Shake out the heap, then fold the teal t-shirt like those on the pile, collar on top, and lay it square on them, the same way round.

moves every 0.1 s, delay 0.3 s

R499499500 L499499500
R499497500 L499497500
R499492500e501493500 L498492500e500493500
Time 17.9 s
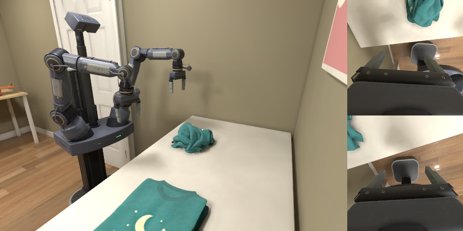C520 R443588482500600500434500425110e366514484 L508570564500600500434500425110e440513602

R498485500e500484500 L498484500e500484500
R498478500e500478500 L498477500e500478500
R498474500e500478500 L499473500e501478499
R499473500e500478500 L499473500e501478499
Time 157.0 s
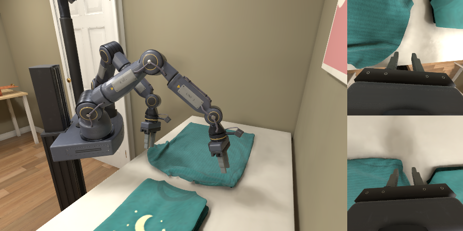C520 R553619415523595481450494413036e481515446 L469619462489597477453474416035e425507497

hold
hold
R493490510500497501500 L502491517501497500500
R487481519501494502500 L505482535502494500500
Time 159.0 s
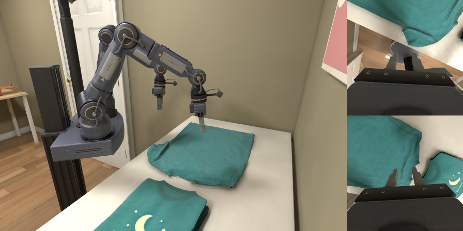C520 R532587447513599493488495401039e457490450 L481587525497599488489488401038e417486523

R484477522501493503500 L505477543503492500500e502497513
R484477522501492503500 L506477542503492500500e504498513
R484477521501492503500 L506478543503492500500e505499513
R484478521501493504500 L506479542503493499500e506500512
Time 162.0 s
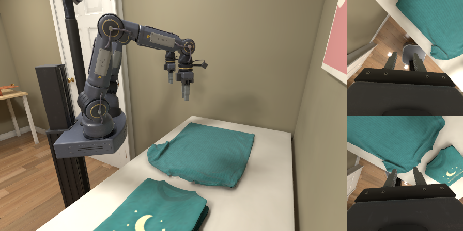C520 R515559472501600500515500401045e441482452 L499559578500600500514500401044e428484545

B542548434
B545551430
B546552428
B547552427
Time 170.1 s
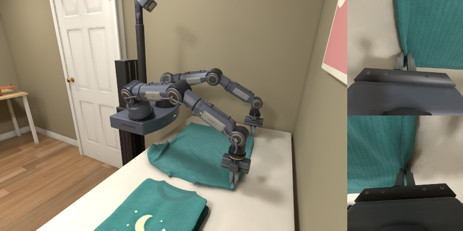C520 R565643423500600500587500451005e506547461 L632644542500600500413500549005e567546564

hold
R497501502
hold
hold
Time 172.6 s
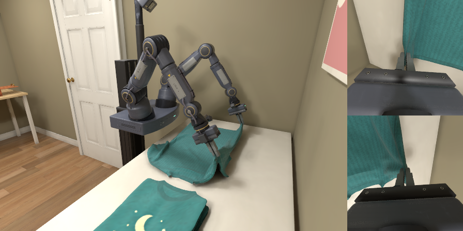C520 R547613434548583473573445459005e481500471 L617625550539590478422545544004e554507579

R496495502495500493500 L495497502497500495500
R498498501498500497500
hold
R499499500
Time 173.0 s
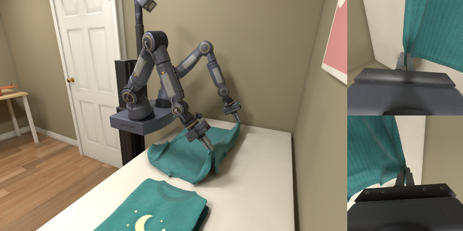C520 R543608437562570465562429466005e481495477 L612622553549583473428556541004e556504591

hold
hold
hold
hold
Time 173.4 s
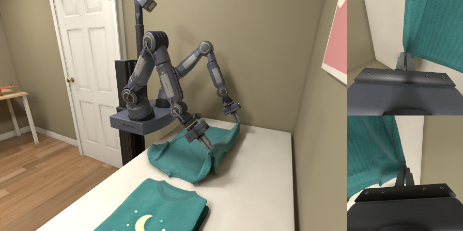C520 R543608437562570465561429466005e481495477 L612622553549583472428556541004e556504592

L499499500500500499500
hold
L499499500
hold
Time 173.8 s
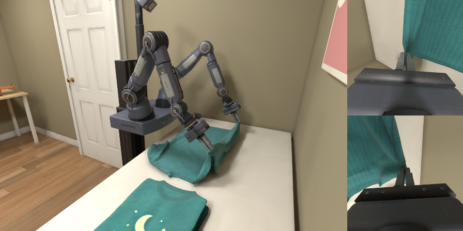C520 R543608437562570465561429466005e481495477 L612622553549583472428556541004e556504592

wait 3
R499506501500500499500e504506494 L497502503499500498500
R498513500e509511491 L494505504498500497500
R497517500499500498500e513514491 L494507505498500496500
R498517501e514514492 L493507505498500496500e510510516
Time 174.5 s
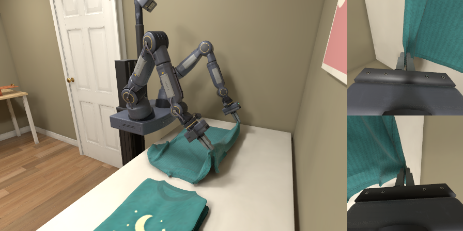C520 R543609437562570465561428466005e481496476 L612622553549582472428557541004e556504592

R497517502 L494506505498500496500
R497516501500500499500 L494506504497500495500
R496516501499500498500 L494508503497500495500
R496517501 L494508503498500496500
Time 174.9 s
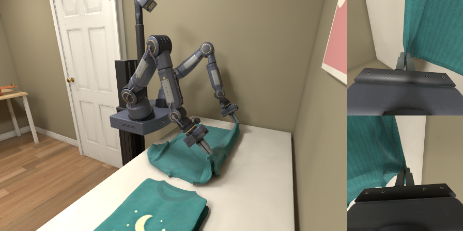C520 R542616437564568464560427467005e486502472 L610625555554579470431562539004e560508599

R496518501500501500500 L495509504
R495519502501500501500 L494511504499500499500
R494519503501500502500 L494513504
R494520503501500502500 L494513504
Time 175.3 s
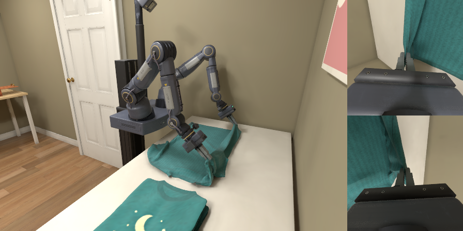C520 R541622437565567464559426467005e490506470 L608628556558575468435567537004e563512602

R494520503501500502500 L495513504
R494517502501500502500 L495512503
R495513502501500502500 L496509503
R496508502501500502500 L497505502
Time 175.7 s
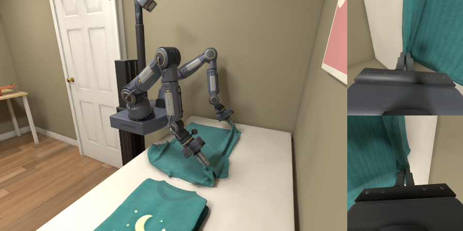C520 R539632438563569465560428466005e495514467 L606634557559574467436567536004e567518603

R498504501501500501500 L498502501
hold
hold
hold
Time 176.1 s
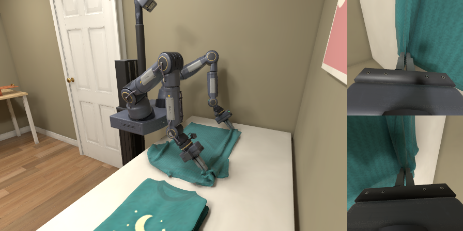C520 R537637439561572466562430465005e497517467 L605638558559574467436567536004e568520603

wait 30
R499498501500500500519
R498496501
R494495504500500501500
R489496506501500502500
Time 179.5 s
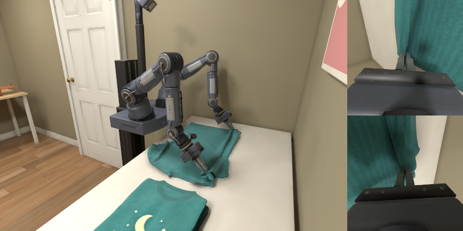C520 R537637439561572466563430465005e497517466 L605638558559574467436567536004e568520603

R486495508501500502500
R486494507502500503505
R492490505504500506500
R499485502506500510504
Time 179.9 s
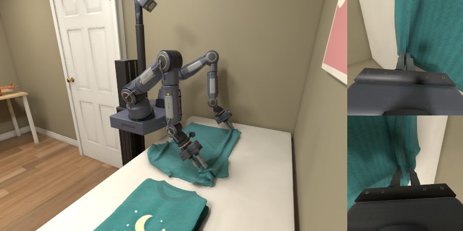C520 R534635441559573467564432464024e495514467 L605638558559574467436567536004e568520603

R504478500507500512500
R507475500507500512504
R509476500506500512500
R511481499506500513503
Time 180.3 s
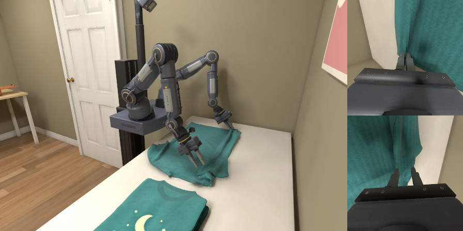C520 R532631442551581472571442460033e491508469 L605638558559574467436567536004e568520603

R516487500507500513500
R523492501507500513504
R531495504507500513500
R538496505507500513503
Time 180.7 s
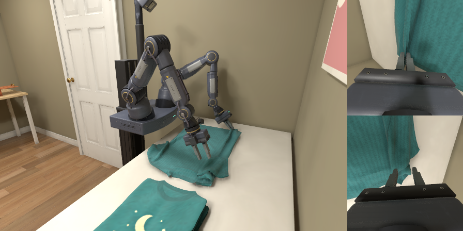C520 R537622442535591480580459455040e483500472 L605638558559574467436567536004e568520603

R540497505507500512500
R537497505507500512504
R528498505507500513500
R518498505507500512500
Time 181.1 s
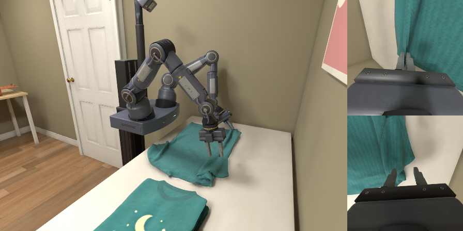C520 R553620443516598491586482451047e491508470 L605638558559574467436567536004e568520603

R508498503504500507500
hold
hold
hold
